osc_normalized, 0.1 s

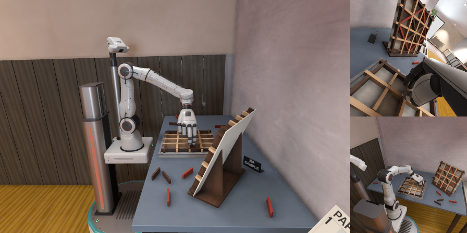R 476 -191 64, 0 -9 -100, 2 -100 9, 13, tips 21 50 176, 33 84 178, 9 84 178, -14 57 90, -30 56 80. Base. Camera 428 -1278 554, -4 96 -29, 100 3 -3

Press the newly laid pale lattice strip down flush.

[0.001, 0.001, -0.016, 0.000, 0.000, 0.000, 0.81, 0.000, 0.000, 0.000, 0.000, 0.000, 0.000, 0.000, 0.000, 0.000, 0.000, 0.000, 0.000, 0.000, 0.000, 0.000, 0.000, 0.000, 0.000]
